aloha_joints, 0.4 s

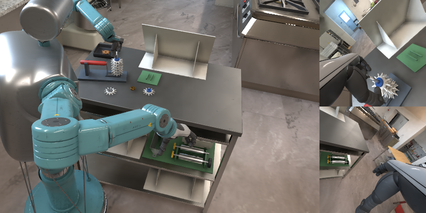R joints 40 120 -39 128 92 -38 27, 386 -442 198, 0 0 -100, 100 0 0, 96, tips 15 -12 123, 21 106 124, 4 106 125. L joints 122 53 -115 131 66 -97 126, 446 276 157, 3 -2 -100, -66 -75 0, 34, tips 15 -14 109, 15 -81 110, 6 -44 76. Torso joints 292. Base. Camera 2 -919 904, 40 64 -66, 88 -46 9
[2.126, 0.925, -2.004, 2.292, 1.146, -1.686, 2.192, 0.35, 0.015, -0.014, 0.109, 0.015, -0.081, 0.110, 0.006, -0.044, 0.076, 0.692, 2.097, -0.677, 2.231, 1.604, -0.660, 0.476, 1.00, 0.015, -0.012, 0.123, 0.021, 0.106, 0.124, 0.004, 0.106, 0.125, 0.292, 0.000, 0.000, 0.000]

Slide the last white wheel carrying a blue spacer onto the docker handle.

[2.153, 0.645, -1.887, 2.042, 1.328, -1.734, 2.177, 0.35, 0.015, -0.013, 0.109, 0.015, -0.081, 0.110, 0.006, -0.044, 0.075, 0.697, 2.101, -0.675, 2.231, 1.613, -0.663, 0.470, 1.00, 0.015, -0.012, 0.123, 0.021, 0.106, 0.124, 0.004, 0.106, 0.125, 0.290, 0.000, 0.000, 0.000]
